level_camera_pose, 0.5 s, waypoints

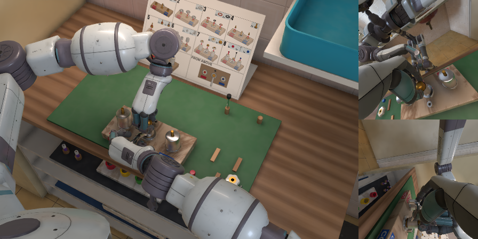R -146 934 613, 8 64 76, -94 -20 27, 22, tips 22 37 153, 30 79 155, 6 80 154. L -102 931 683, 3 100 -2, 38 1 93, 17, tips 21 -39 153, 34 -80 155, 9 -72 152. Base. Camera 1043, -1 80 60, 100 1 0
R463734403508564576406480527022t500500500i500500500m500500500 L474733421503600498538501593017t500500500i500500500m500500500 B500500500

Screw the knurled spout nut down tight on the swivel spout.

R464734403508564576406480527022 L473732421501600500536500593019t500501500i500499500m500498501
